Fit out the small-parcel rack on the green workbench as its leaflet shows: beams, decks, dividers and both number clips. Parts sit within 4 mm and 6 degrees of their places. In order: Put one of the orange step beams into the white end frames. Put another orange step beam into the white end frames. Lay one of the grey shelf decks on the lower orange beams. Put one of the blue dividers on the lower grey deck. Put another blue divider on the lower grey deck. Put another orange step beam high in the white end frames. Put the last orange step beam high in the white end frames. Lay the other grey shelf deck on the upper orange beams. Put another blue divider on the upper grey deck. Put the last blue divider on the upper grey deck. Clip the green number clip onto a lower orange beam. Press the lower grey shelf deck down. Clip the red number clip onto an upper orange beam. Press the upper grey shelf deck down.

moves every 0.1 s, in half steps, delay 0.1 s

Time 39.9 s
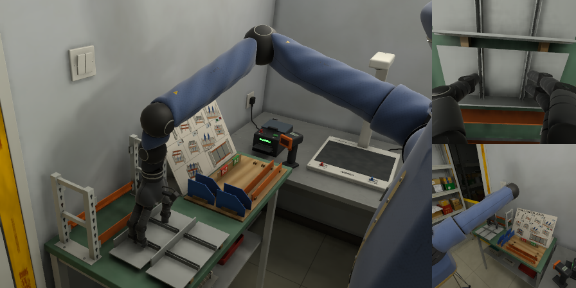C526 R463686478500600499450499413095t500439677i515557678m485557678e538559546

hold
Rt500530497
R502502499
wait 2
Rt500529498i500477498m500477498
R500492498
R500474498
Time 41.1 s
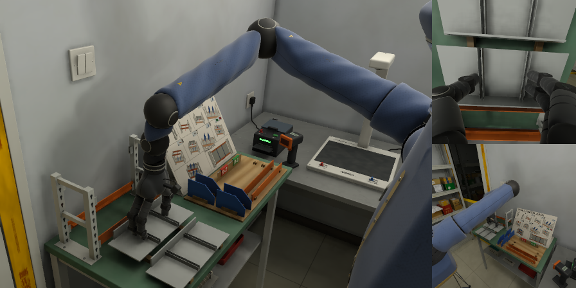C526 R462675479493600502450498413095t500439677i515556678m485556678e542549546

R443474531505500505500e493492488
R416490545503500503500e482506481
R405496550501500502500e477512478
R406496552503500505500e473516475
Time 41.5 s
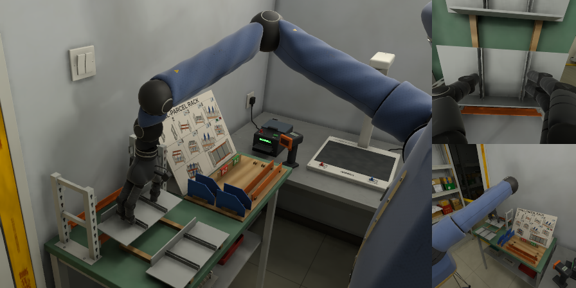C526 R451671485490599504450499413095t500439677i515556678m485556678e540548543

R421496544e475516475
R440496532e480516481
R464502520e486516488
R484516506e489518493
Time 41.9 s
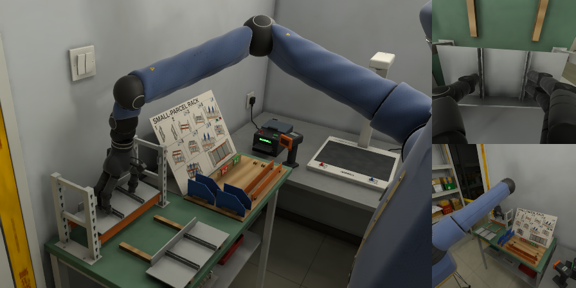C526 R433671495489599505450499413095t500439677i515556678m485556678e535551538

R496518499501500502500
R500508498
hold
hold
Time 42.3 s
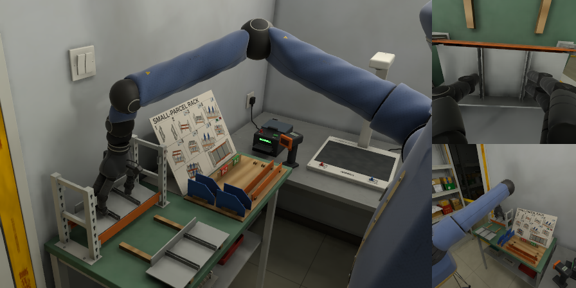C526 R431674497488599505450499413095t500439677i515556678m485556678e534553537

hold
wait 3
R503498497
hold
R503500497
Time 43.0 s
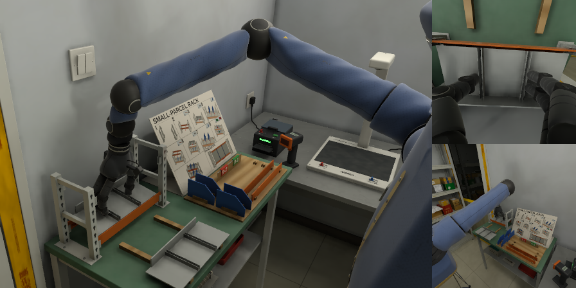C526 R431674497488599506450499413095t500439677i515556678m485556678e534553538

R503504495
R503506495
R503504495
R505500495
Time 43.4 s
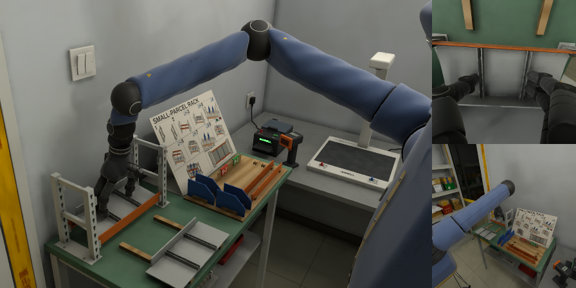C526 R432676496488599506450499413095t500439677i515556678m485556678e534554538

R503500497499500498500
R499504498494500490500
R496508499492500483500
R496508499491500485500
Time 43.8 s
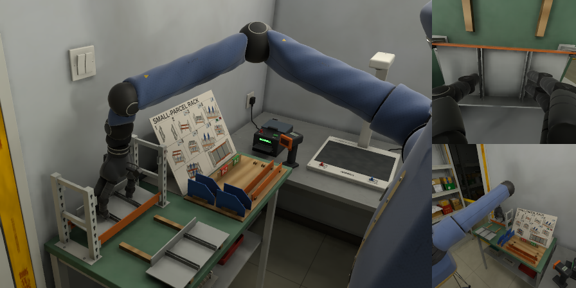C526 R432677496494600502450499413095t500439677i515556678m485556678e532556536

R496506499495500488500
hold
hold
R502500499500500500500t500526498i500479498m500479498
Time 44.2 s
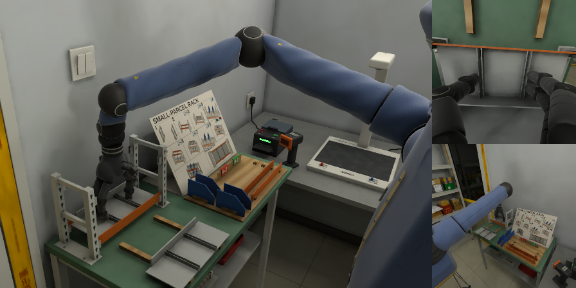C526 R431678496499600499450499413095t500439677i515556678m485556678e530558534

Rt500512500i500490500m500490500
R500498498t500499500i500501500m500501500
Rt500498500i500502500m500502500
Rt500498500i500503500m500503500
Rt500497500i500504500m500504500
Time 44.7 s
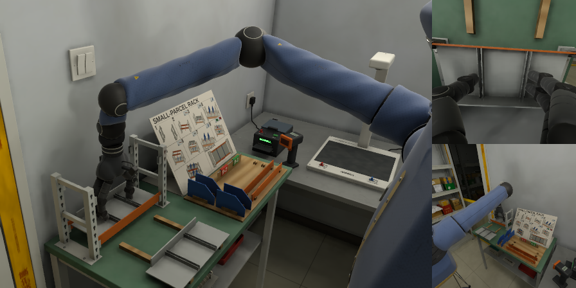C526 R431678496500600499450499413100t500436676i515558678m485558678e530558534

Rt500493500i500509500m500509500
Rt500495500i500510500m500509500
Rt500498500i500505500m500505500
Rt500501500
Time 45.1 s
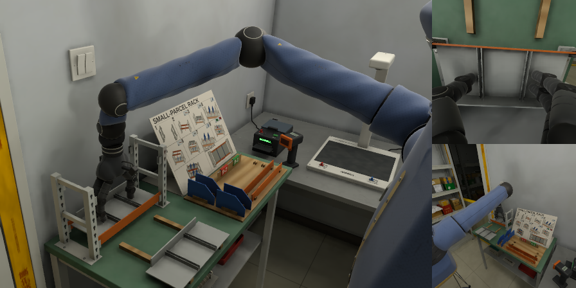C526 R431679496500600499450499413114t500431677i515567678m485567678e530558534

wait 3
Rt500501500
hold
hold
R501480496t500506500i500494500m500494500
R503462497t500512500i500488500m500488500
R514446493i500488500m500488500e512470503
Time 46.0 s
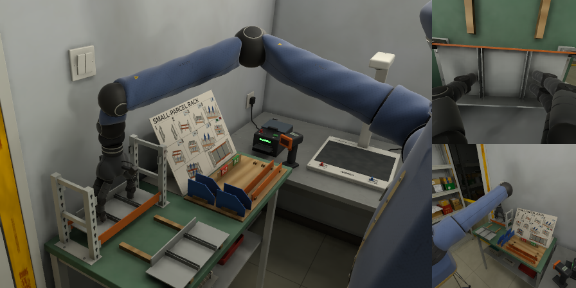C526 R431676496500600499450499413107t500435676i515564678m485564678e531556534

R530446489t500507500i500488500m500488500e520466511
R558456482t500504500i500488500m500488500e530470528
R587472475t500504500i500488500m500488500e539478543
R606476471t500506500i500488500m500488500e550478554
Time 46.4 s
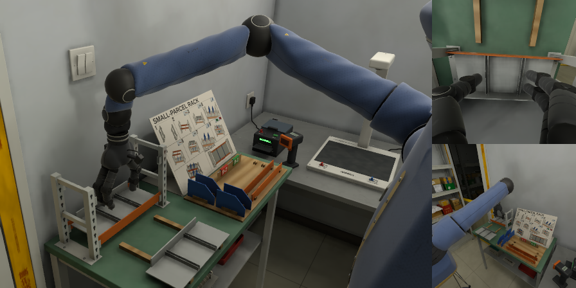C526 R440667494499600499450499413082t500444677i515549678m485549678e538548540

R618478472500500498500t500510500i500488500m500488500e554482557
R618482491t500512500i500488500m500488500e561486561
R607484511t500512500i500488500m500488500e563490561
R582490525499500498500t500512500i500488500m500488500e557496554
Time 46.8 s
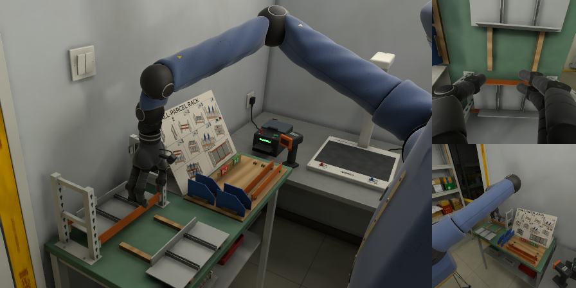C526 R465662491498600500450499413057t500456677i515535678m485535678e552543554

R557492529t500512500i500488500m500488500e545500542
R538496528499500498500t500512500i500488500m500488500e537502534
R532494529t500512500i500495500m500494500
R541494543498500500500t500512500i500495500m500495500
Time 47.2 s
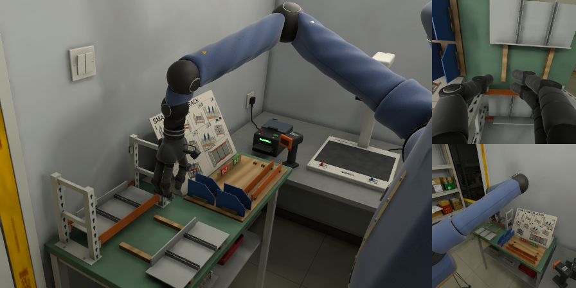C526 R476661496498600499450498413031t500469677i515522678m485522678e559542560

R553492561t500503499i500496499m500496499
R553492573498500500500t500509497i500489497m500489497e573504554
R546492572498500500500t500502499i500498499m500498499e571502547
R531494555498500500500t500510497i500495498m500495498e553504534
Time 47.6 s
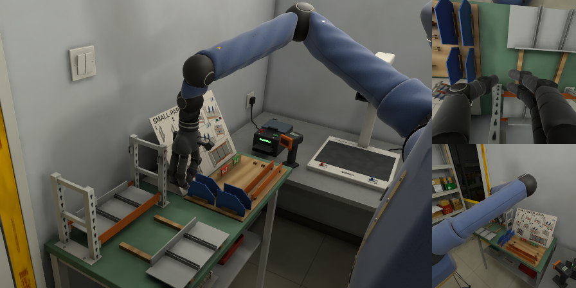C526 R487660511498600497450497414011t500480675i515514677m485513677e577543573

R521494540t500499502i500505502m500505502
R517498539500500500500t500500501i500500501m500501500
R521504547t500497503i500504502m500505502
R524522552t500499501
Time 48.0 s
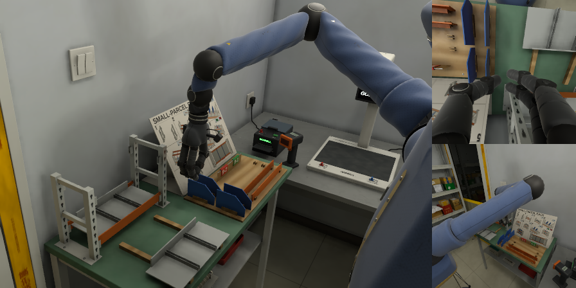C526 R492660522497600496450495413010t500482676i515515678m485515677e586544578

R523540547500500500500e529528524
R513544530m500501500e518528519
R503534511i500501500e505522512
R500516500500500500500
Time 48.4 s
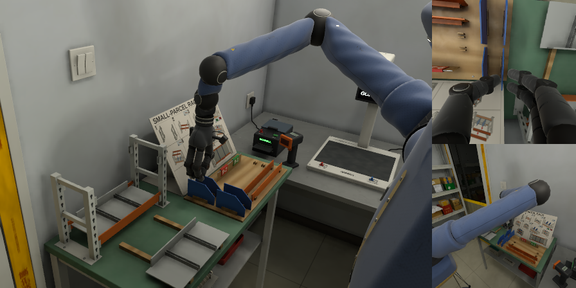C526 R496668531497600495450495413013t500481677i515517678m485517678e589549582

R503504497
R503498497
hold
hold
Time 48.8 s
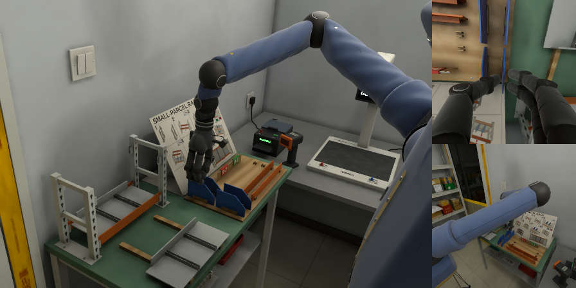C526 R496670531498600495450495413014t500481677i515517678m485518678e589550582

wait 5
R501496496
hold
hold
hold
R500512498
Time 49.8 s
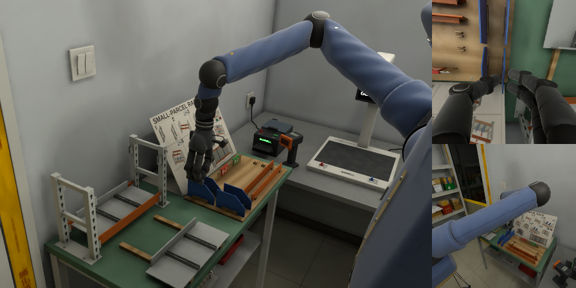C526 R496670530498600495450495414014t500481677i515518678m485518678e589550582

R501528496
R501534496
R501530496
R501516496
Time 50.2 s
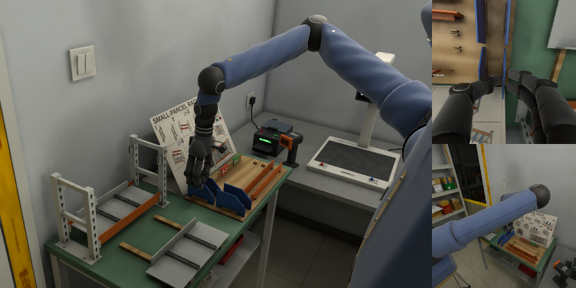C526 R496677530498600495450495414014t500481677i515518678m485518678e588554583

R501502496
hold
hold
Rt500504500i500495500m500496500
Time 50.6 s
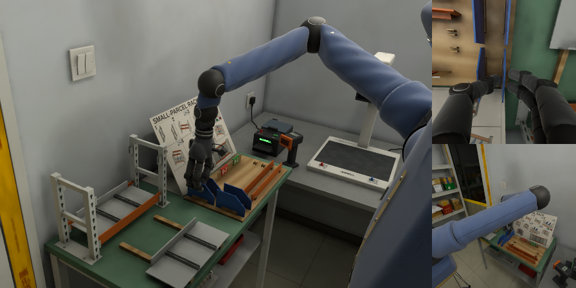C526 R496677530498600495450495413014t500481677i515518678m485518678e588554583

R500498498t500505500m500495500
Rt500505500i500494500m500495500
Rt500505500i500494500m500495500
Rt500505500i500494500m500495500
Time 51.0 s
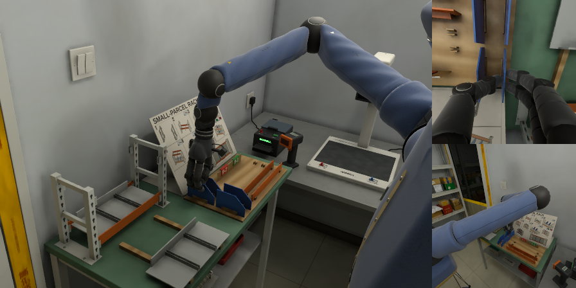C526 R496677530498600495450495414003t500487677i515512678m485512678e588554583

Rt500505500m500495500
Rt500505498i500496498m500496499
Rt500514493i500488494m500489495
Rt500523487i500481490m500482491
Rt500525485i500479489m500480489
Rt500526486i500479490m500480490
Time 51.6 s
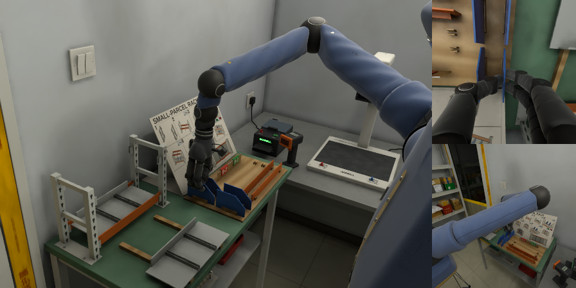C526 R496677530498600495450495414000t500490676i515509678m485510678e588554583

Rt500525486
R500498498
hold
R501496496
R501480496
R501462496e511480499
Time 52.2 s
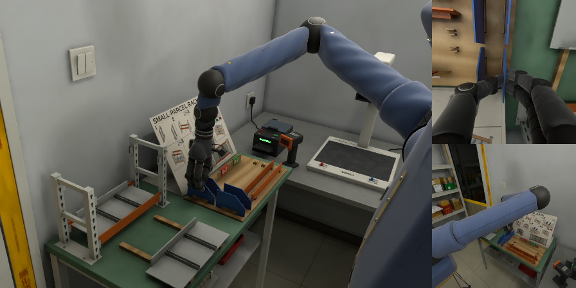C526 R496677530498600495450495414000t500490676i515509678m485509678e588554583

R501446490500500502500e515472498
R499440479498500501500e511474497
R488446460498500501500e489478487
R473460435e463482476
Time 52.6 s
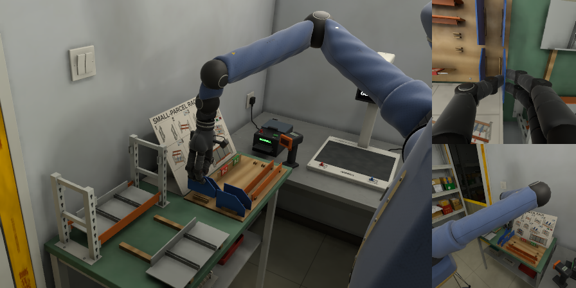C526 R495666527496600494450493414000t500490676i515509678m485509678e589547581

R456472412e435486463
R443478399e419490453
R434484396e411494444
R428488401e410498440
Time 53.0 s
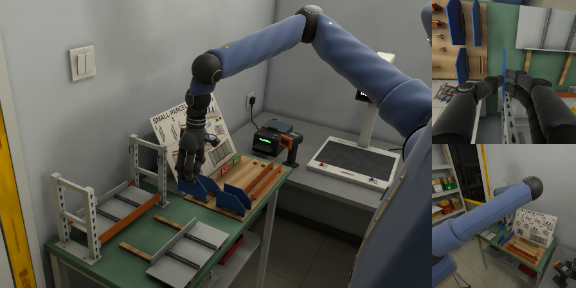C526 R485661508496600494450493414000t500490676i515509678m485509678e572544570

R420492407e410502434
R413496412e411506430
R410498415e414510426
R409496421e420510426
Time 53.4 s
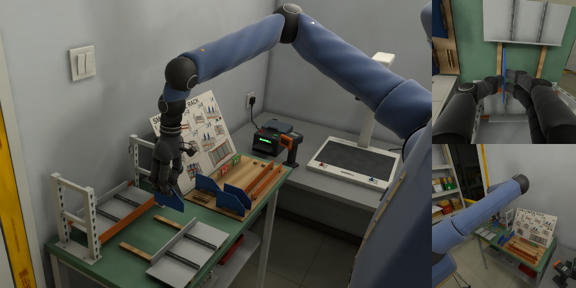C526 R469660491497600494450493414000t500490676i515509678m485509678e557544558

R408500441500500502500e428514428
R406502464e438516435
R409502491e450518446
R416502514e458518454
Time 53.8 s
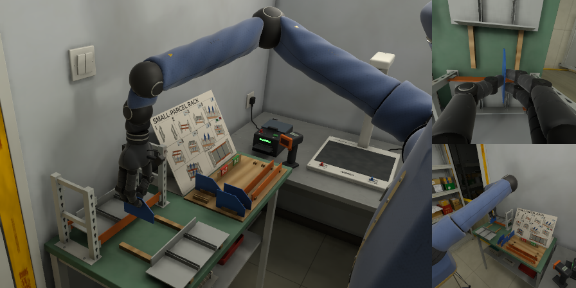C526 R446660478497600494450493414000t500490676i515509678m485509678e537546538

R427504527e468518465
R436504531e472518470
R451502529e479516476
R466500520e484512481
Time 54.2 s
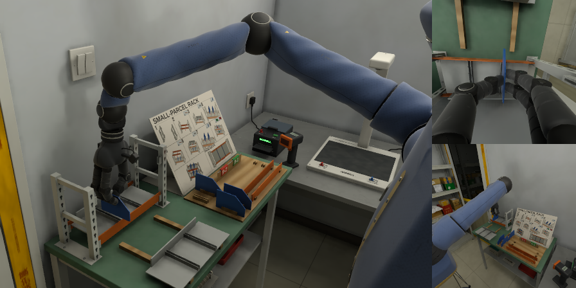C526 R432661483497600493450493414000t500490676i515509678m485509678e532548532

R483498510
hold
hold
hold
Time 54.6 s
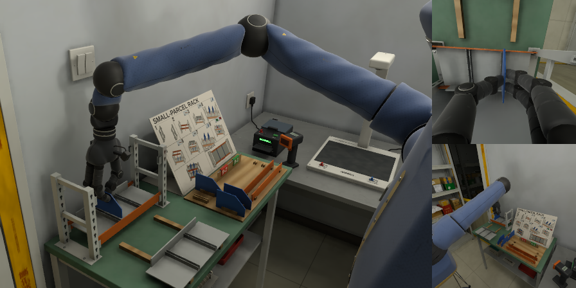C526 R427662486496600494450493414000t500490676i515509678m485509678e531549530

R500498500
hold
hold
hold
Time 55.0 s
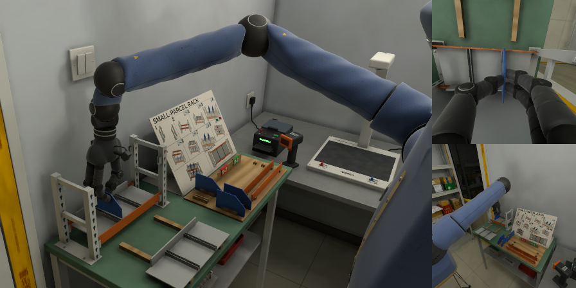C526 R427662486496600494450493414000t500490676i515509678m485509678e531549530

R499498498
R496500499
R493504502499500498500
R493504502499502498500
R496504501
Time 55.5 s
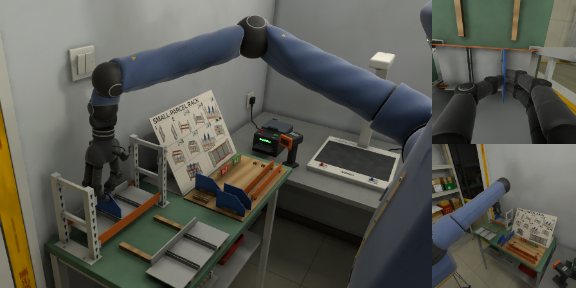C526 R426663487497600493450492414000t500490676i515509678m485509678e530550529

R499506498
R500508498
R503510497
R503510497
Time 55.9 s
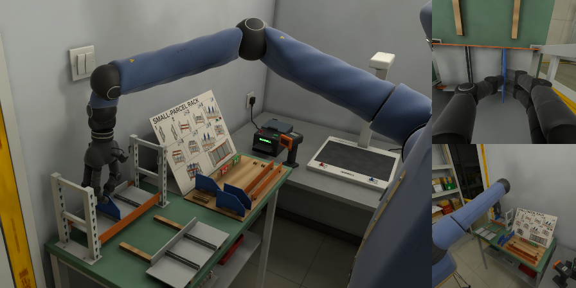C526 R425665487497600493449492414000t500490676i515509678m485509678e529552529

R501510496
R500508498
R500506498
R500502498
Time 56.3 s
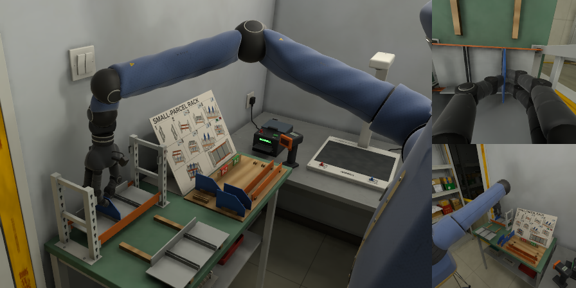C526 R425667487497600493449492414000t500490676i515509678m485509678e529553529

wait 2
R501500496t500515493i500487495m500487495
R501498496t500503499i500498499m500498499
Rt500499500i500501500m500501500
R501496496t500498500i500502500m500502500
Rt500497500i500503500m500503500
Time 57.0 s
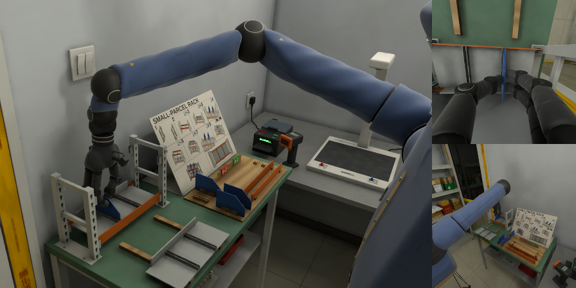C526 R425667487497600493449492414000t500489677i515510678m485511678e529553529

Rt500494500i500506500m500506500
Rt500493500i500506500m500506500
Rt500496500m500504500
Rt500498500
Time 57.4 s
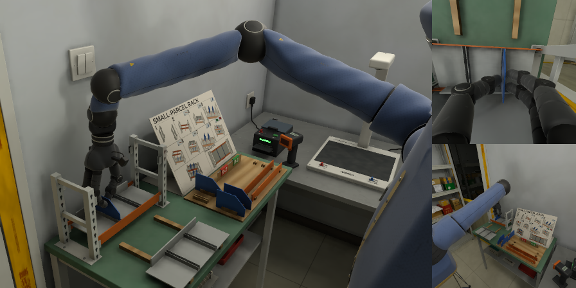C526 R425667487497600493449492414012t500482677i515516678m485517678e529553529

hold
hold
hold
hold
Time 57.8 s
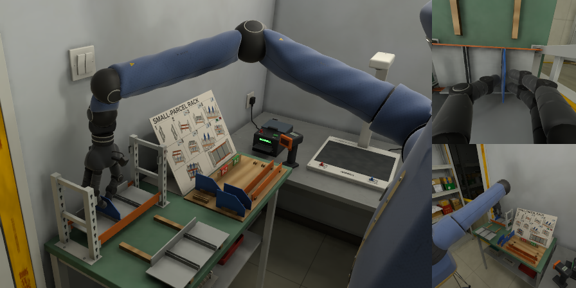C526 R425667487497600493449492414014t500481677i515518679m485517678e529553529

hold
R510486492
R522472485
R541462475
R558462467e522472518
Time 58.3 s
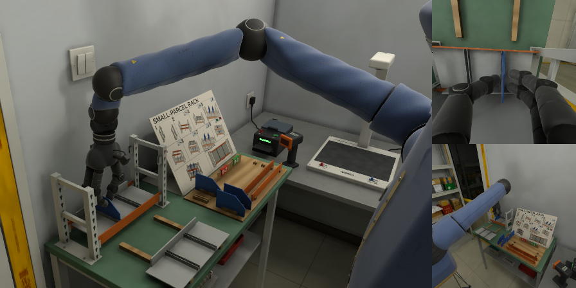C526 R429663485497600493449492414014t500481677i515518679m485517678e532550532

R579472456504500499500e524470519
R597484452507498496500e525478523
R608494457505498495500e526484527
R615494471505498495500e536464528
